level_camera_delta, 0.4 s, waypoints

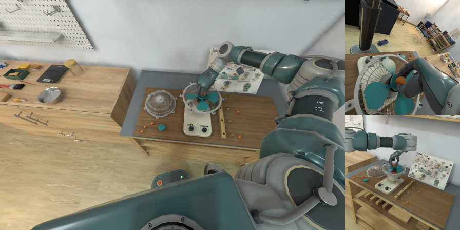R 176 511 434, 1 100 1, -81 1 -58, 20, tips 14 27 124, 24 60 125, 7 63 125, -10 40 63, -21 39 57. Base. Head -14 60. Camera 725, 0 87 49, 100 0 0

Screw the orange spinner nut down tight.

R501501500501599501485t503514496i498491497m499490496r500500496l500500497
